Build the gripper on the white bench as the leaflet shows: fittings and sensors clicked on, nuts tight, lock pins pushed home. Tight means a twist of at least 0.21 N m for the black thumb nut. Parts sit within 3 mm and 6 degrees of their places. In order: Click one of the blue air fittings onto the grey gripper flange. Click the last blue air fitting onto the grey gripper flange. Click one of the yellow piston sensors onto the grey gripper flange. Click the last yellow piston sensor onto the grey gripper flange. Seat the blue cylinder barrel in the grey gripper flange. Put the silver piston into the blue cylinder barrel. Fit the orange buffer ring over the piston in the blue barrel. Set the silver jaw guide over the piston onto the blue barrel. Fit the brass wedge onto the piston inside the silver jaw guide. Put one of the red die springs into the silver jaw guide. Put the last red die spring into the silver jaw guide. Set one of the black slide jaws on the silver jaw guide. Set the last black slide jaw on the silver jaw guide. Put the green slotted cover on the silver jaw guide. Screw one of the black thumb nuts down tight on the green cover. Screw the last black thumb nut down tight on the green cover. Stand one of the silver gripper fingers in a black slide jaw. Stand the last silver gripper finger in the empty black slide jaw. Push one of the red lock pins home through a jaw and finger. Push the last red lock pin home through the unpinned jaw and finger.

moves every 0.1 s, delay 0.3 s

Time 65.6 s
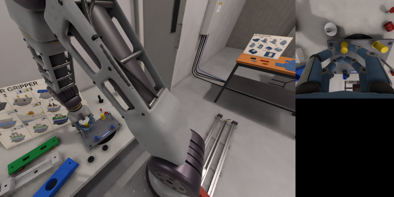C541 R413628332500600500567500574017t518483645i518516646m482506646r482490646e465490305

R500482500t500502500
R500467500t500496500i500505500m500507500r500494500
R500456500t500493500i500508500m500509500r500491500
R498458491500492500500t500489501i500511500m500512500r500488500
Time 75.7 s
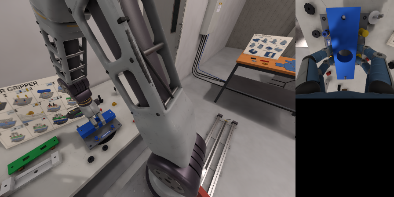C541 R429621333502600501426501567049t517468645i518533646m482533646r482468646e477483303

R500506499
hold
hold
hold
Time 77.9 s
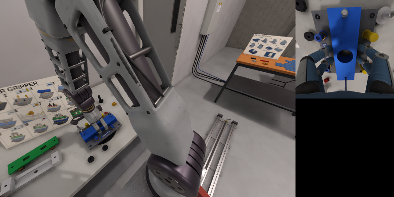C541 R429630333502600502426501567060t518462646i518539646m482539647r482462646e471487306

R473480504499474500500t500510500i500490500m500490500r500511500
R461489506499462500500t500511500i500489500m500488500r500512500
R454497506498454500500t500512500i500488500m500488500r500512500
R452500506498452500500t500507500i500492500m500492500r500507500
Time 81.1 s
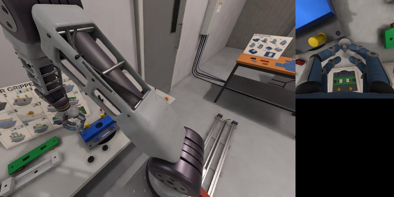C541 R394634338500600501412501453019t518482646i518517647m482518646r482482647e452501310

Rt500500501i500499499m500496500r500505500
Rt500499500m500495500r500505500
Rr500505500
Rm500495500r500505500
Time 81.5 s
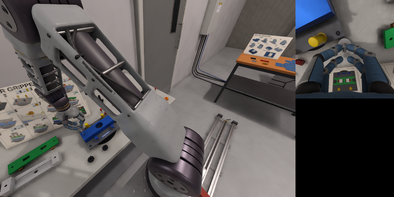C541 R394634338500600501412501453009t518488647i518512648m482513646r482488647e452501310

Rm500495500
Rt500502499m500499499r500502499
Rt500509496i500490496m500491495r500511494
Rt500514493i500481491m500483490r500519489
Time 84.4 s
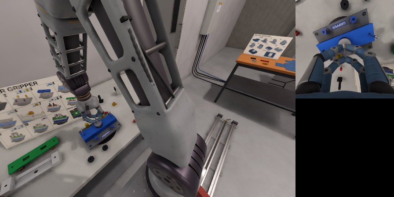C541 R427616337501600500412501453005t518489646i518511646m482507645r482496646e479482303

R499502501500500499500
R499504501501501498500
R499506501
R500505500500500499500
R500506500
R500506500
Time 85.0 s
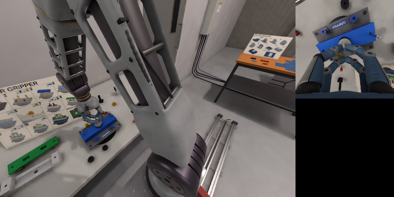C541 R427617337503600501412503453005t518489646i518511646m482507645r482496646e478483303

R500510500
R501513500
R500512500
R500508500
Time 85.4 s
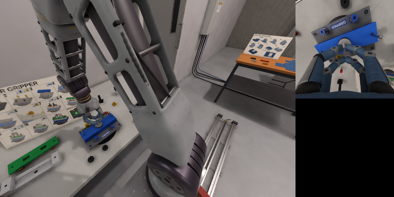C541 R427620337503600500412503453005t518489646i518511646m482507645r482496646e476484304

R500505500
R500504500
hold
hold
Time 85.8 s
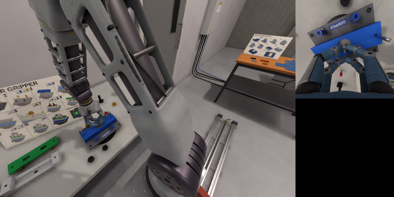C541 R427624337503600500412503453005t518489646i518511646m482507645r482496646e473486306

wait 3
Rt500508497i500488495m500488495r500512495
Rt500501500i500499500m500499500r500501500
Rt500499500i500501500m500501500r500499500
hold
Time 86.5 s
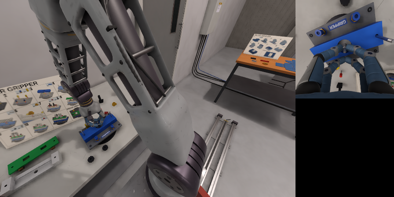C541 R427625337503600500412503453005t518489646i518511646m482507645r482496646e472486307

Rt500499499i500500499m500500499r500499499
Ri500500499m500500499
Rt500495500i500504500m500504500r500494500
Rt500494500i500506500m500507500r500489500
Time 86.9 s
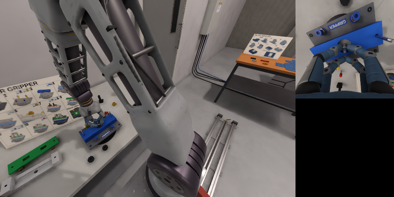C541 R427625337503600500412503453010t518487647i518513646m482509646r482495646e473486307

Rt500496501m500507501r500486501
Rt500499500i500502500
R500494500i500499501r500495502
R500482500i500500501r500499501
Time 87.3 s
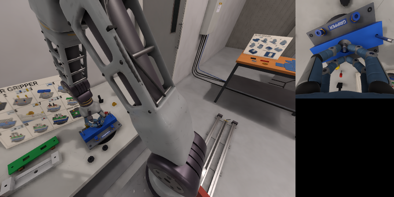C541 R427625337503600500412503453016t518483646i518516646m482512646r482491645e473486307

R505471503t500496500i500504500m500506500r500496500
R514467509t500492500i500507500m500509500r500494500
R526473518t500490500i500510500m500512500r500490500
R537485525t500492500i500508500
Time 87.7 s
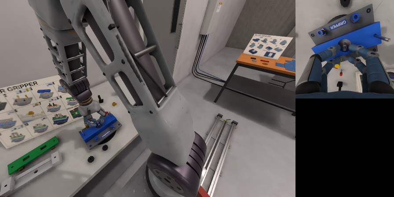C541 R427622337503600500412503453019t518482646i518518647m482516646r482481647e475485305

R543495529500500500500
R545499530
R545501531
R545504531500500500500
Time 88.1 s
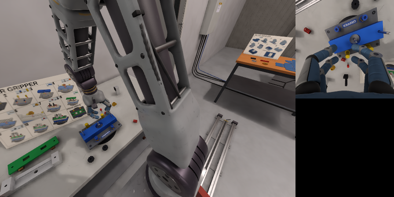C541 R436611344503600500412502453037t518473646i518526647m482527647r482473647e486480303

R545506530
R545508530
R544509531
R544509531
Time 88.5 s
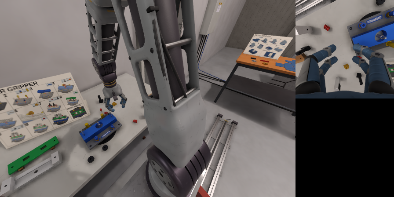C541 R455611357502600500412501453041t518471646i518529647m482529647r482471647e494479307

R545509530
R545509530501500500500
R544509530
R544509530
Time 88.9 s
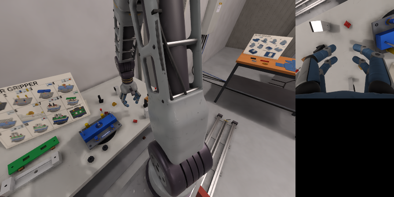C541 R474615370501600499412501453041t518471646i518529647m482529647r482471647e500480315

R544509530
R545510530
R545510530500500500500
R544511530
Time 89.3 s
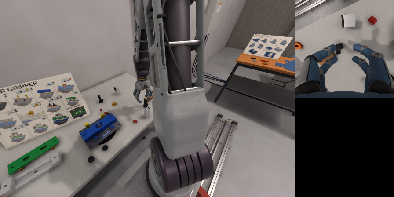C541 R492619382501600500412501453041t518471646i518529647m482529647r482471647e507483324

R544511530
R544511530
R543512529
R541514528
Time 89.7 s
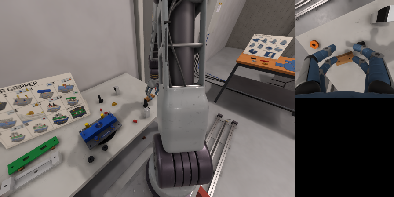C541 R511623395500600499412500453041t518471646i518529647m482529647r482471647e515488334

R534518523
R521523515
R509520507
R503511502
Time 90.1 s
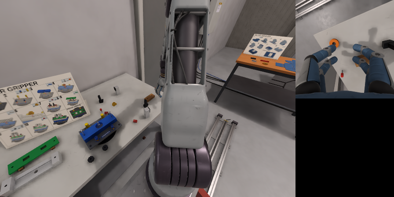C541 R529628407500600499412500453041t518471646i518529647m482529647r482471647e524496344

hold
hold
hold
hold
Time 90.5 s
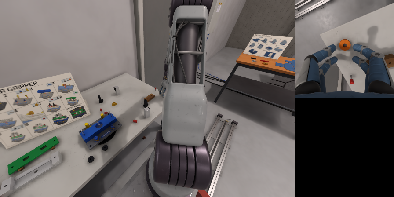C541 R534635412500600499412500453041t518471646i518529647m482529647r482471647e527501350

R500507500
R499513501500501501500
R499513501
R500508500500500500500
R500505500
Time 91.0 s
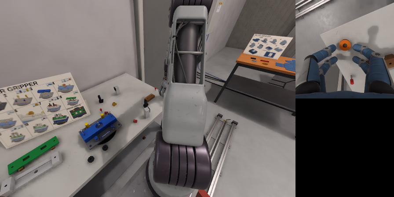C541 R534636412501600500412500453041t518471646i518529647m482529647r482471647e527502351

hold
hold
Rt500501500i500498500m500498500r500502500
Rt500505500i500495500m500495500r500505500
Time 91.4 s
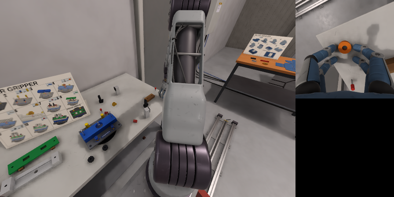C541 R534641412500600499412500453041t518471646i518529647m482529647r482471647e528504353

Rt500508500i500492500m500491500r500509500
Rt500510500i500489500m500489500r500511500
Rt500503500i500499500m500498500r500502500
Rt500504499i500493498m500495498r500506498
Rt500508497i500487495m500491496r500510496
Rt500510496i500483494m500486495r500514495
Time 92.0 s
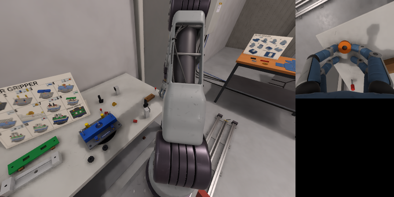C541 R534641412500600500412500453030t518477647i518523647m482522647r482479647e528504353

Rm500490496r500510496
Rt500513496i500482494m500492497r500508497
hold
hold
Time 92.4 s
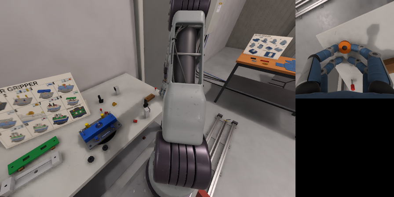C541 R534641412500600500412500453027t518478646i518522646m482513643r482488644e528504353

R497487498
R492474495
R479470485
R466476476
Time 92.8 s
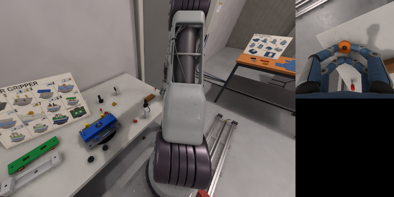C541 R534641412500600500412500453027t518479646i518522646m482507641r482494642e528504353

R458479471
R456482470
R455484470
R455485470
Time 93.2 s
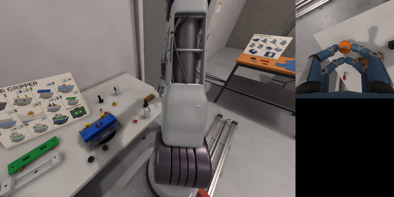C541 R526630406500600500412500453027t518479647i518522646m482507641r482494642e523496344

R455486469
R455487469
R454488469
R454489469
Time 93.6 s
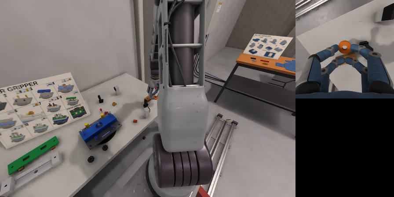C541 R508623393501600500412501453027t518479647i518522646m482507641r482494642e513487333

R454490469
R454490469
R454491469
R454491468
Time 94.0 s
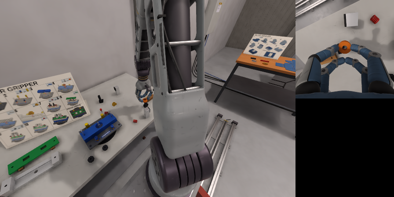C541 R489618380501600500412501453027t518479647i518522646m482507641r482494642e505482322

R454491469
R454490469
R454492469
R454492469
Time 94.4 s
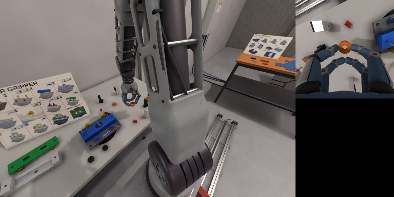C541 R469614367501600500412501453027t518479647i518522646m482507641r482494642e499479313

R453495469
R453497469
R454501469
R457504471
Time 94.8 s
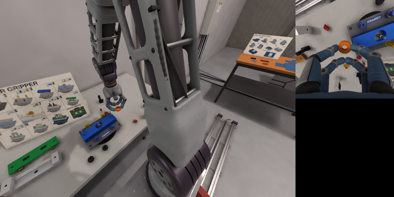C541 R450610354501600500412501453027t518479647i518522646m482507641r482494642e493478305

R469513479
R482519488
R493516495
R498508498
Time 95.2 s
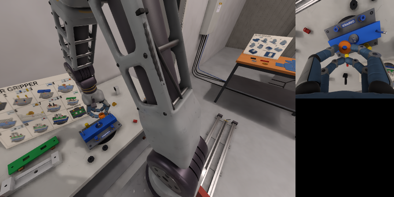C541 R432610341501600500412501453027t518479647i518522646m482507641r482494642e484480302

hold
hold
hold
hold
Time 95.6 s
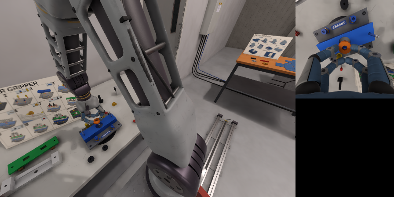C541 R427616337501600500412501453027t518479647i518522646m482507641r482494642e479482303

hold
R500502500500500499500
R500504500
R499505500501500499500
R500505500
R500506500
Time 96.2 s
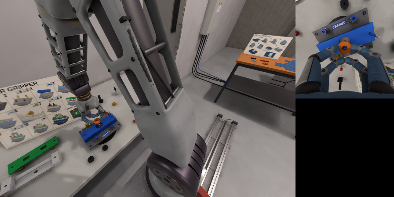C541 R427616337501600500412501453027t518479647i518522646m482507641r482494642e479482303

R500507501
R500509501
R500511500
R500511500
